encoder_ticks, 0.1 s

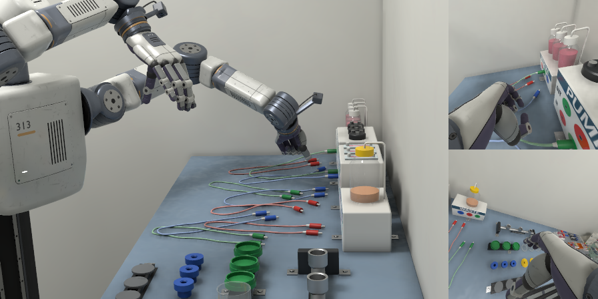R joints 124 8 -79 95 -92 101 -93, 445 76 345, 0 0 -100, 100 0 0, 96, tips 15 -12 123, 21 106 124, 4 106 125, -13 107 122, -28 104 102. L joints 17 101 -35 100 57 -91 156, 355 708 62, 26 33 -91, 74 -67 -3, 6, tips 18 -32 106, 18 -62 108, 7 -43 74, -10 -40 66, -21 -39 60. Torso joints 625. Base. Camera 1456 -972 614, -62 74 -25, 78 63 -5
3463,2136,1150,3132,1006,3196,991,96,15,-12,123,21,106,124,4,106,125,-13,107,122,-28,104,102,2242,3200,1644,3181,2702,1008,3821,6,18,-32,106,18,-62,108,7,-43,74,-10,-40,66,-21,-39,60,625,0,0,2048

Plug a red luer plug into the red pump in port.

3463,2136,1150,3133,1006,3196,992,96,15,-12,123,21,106,124,4,106,125,-13,107,122,-28,104,102,2256,3255,1560,3136,2758,1088,3835,6,18,-32,106,18,-62,108,7,-43,74,-10,-40,66,-21,-39,60,626,0,0,2048
